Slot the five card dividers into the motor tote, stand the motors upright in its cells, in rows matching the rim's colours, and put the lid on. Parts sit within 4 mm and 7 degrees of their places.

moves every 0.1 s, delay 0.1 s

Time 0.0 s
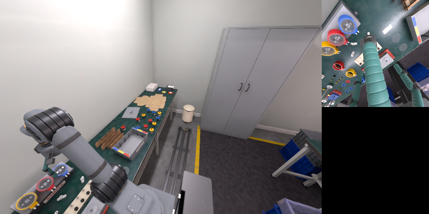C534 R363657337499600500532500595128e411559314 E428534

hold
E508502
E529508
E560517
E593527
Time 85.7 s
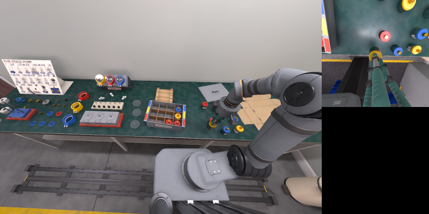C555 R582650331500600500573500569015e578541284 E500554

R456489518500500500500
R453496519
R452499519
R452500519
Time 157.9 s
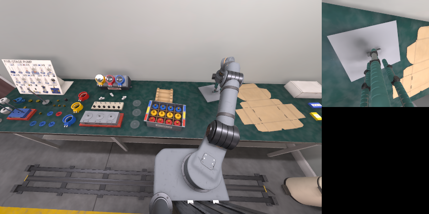C555 R627673424523596518570472565046e589593357 E500554

R502513503500501500491
R503519505
R504519506500500500460
R503513504500500500460
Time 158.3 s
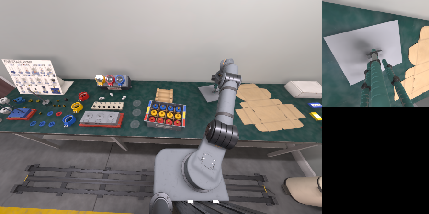C555 R628679425522596517571472565038e589601359 E500554

R502507502500500500465
hold
hold
R501495500
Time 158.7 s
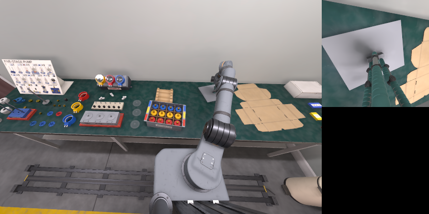C555 R629681427522596517570472565024e589604360 E500554

R501486500501500500500
R501469501502500499500
R500455499502500499500e500472493
R496447498502500499500e497467491
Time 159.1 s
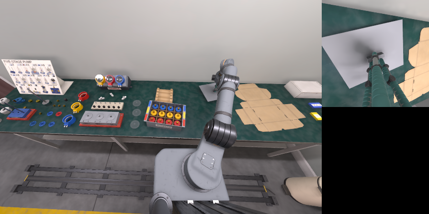C555 R629672426523595519570470565023e589595358 E500554

R490449495502501499500e494462488
R477459488500502499500
R465473480499504500500
R456487475498505500500
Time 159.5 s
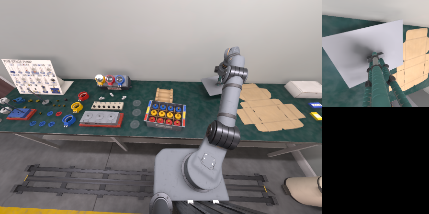C555 R622653423525595520571468563023e584577351 E500554

R452497472498505500500
R451501471497505501500
R451501471497505501500
R451501472497506501500
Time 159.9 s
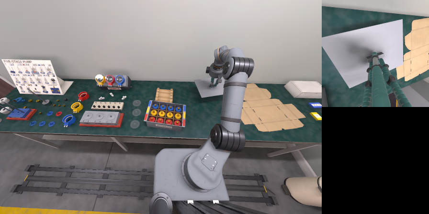C555 R602651411526595516576470558023e573564343 E500554

R451501472497506501500
R450501473497505501500
R451501473497505501500
R451501473497505501500e478494490
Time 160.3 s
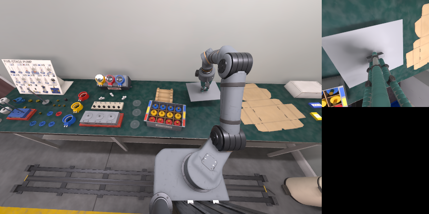C555 R580652400526596511580472552023e563558337 E500554

R451501472497505500500
R452502472497505500500
R451501473497505501500
R450501472497505501500
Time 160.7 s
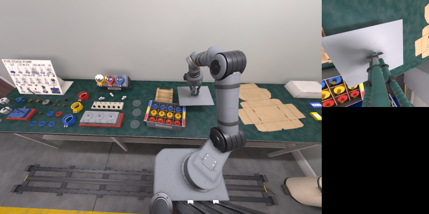C555 R559653388527596506584474547023e552555333 E500554

R451501472498505501500
R451501473498505501500
R451501473498505500500
R452501473497505500500
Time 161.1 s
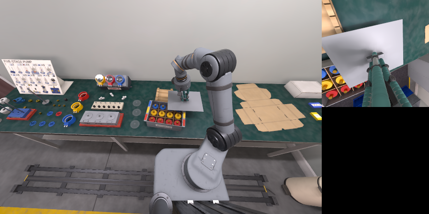C555 R538653376526597501588476541023e541554330 E500554

R454502474497506501500
R460503478498505501500
R468505482499503500500
R479508488
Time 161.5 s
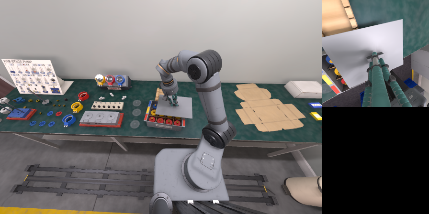C555 R519654366526596496591477535023e531554329 E500554

R489510493
R496507497
hold
hold
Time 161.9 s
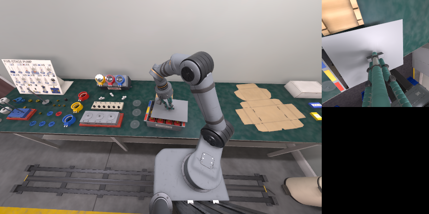C555 R514658363526596495591477534023e528556329 E500554

hold
hold
R495500498501500500500
R490501494502500500500
R485502490503500499500
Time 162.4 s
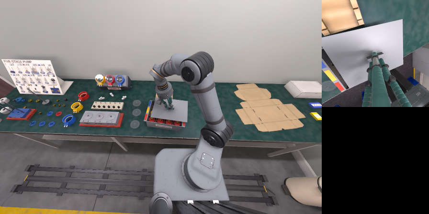C555 R514658363526597496591477534023e528556329 E500554

R484502489504500498500
R487503492
R492504495501499500500
R495503497
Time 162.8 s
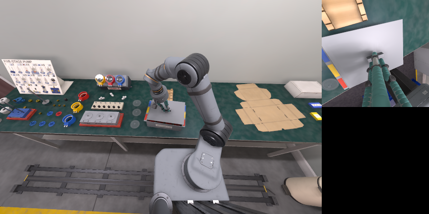C555 R507659359528596500591474533023e523556326 E500554

R496502497e500504498
R496502497
R497502497
R497503499499500502500
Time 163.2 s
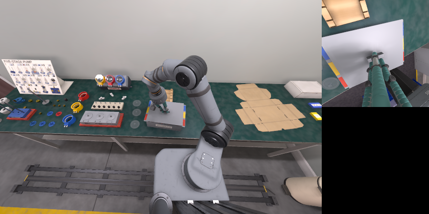C555 R505661358527596501591474533023e522557326 E500554

R498504500498500503500
R499505501
R499504501
hold
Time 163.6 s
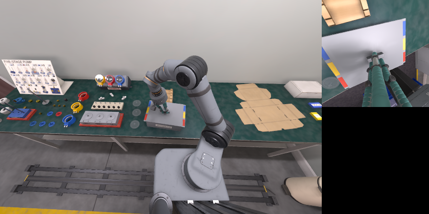C555 R506663358525597499591477534023e523558327 E500554

R499501501
hold
hold
R500500500500500500500
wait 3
R500500500500500500517
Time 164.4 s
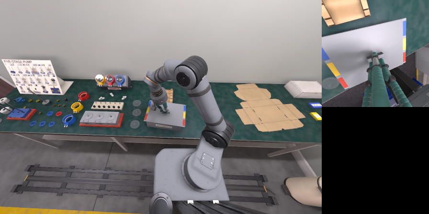C555 R506663358525597499591477534022e523558327 E500554

hold
hold
hold
hold
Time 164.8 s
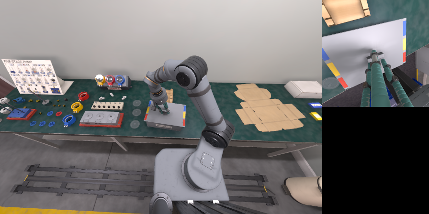C555 R506663358525597499591477534040e523558327 E500554

hold
R499498500
R497494500
R496487500500500500530
R497478500
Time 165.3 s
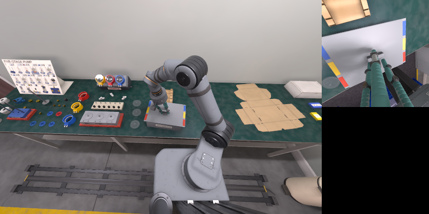C555 R505661358525597499591477534040e523557326 E500554

R498469500
R500461500
R502457501
R503458501
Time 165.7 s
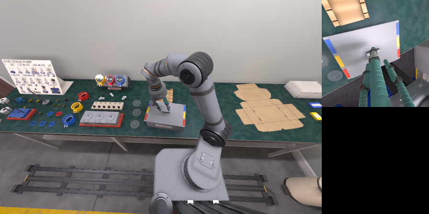C555 R505646358524597499591477534066e527551322 E500554

R503464501
R502475500
R501485500
hold
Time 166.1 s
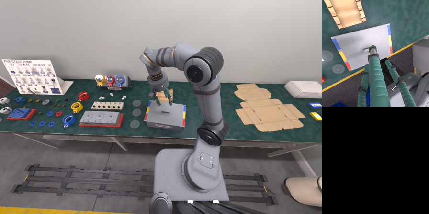C555 R506633358524597499591477534070e530547320 E500554

R500499500
hold
hold
hold
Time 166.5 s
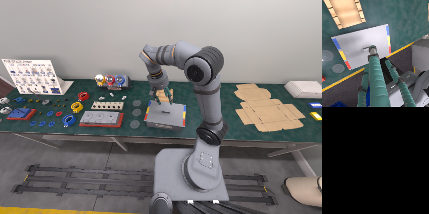C555 R506632358525597499591477534070e529547320 E500554

hold
hold
hold
hold
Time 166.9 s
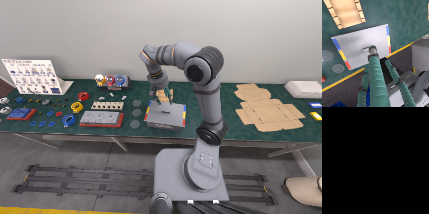C555 R506632358525597499591477534070e529548320 E500554

hold
hold
hold
hold
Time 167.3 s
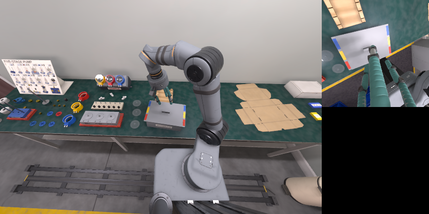C555 R506632358525597499591477534070e529548320 E500554

done
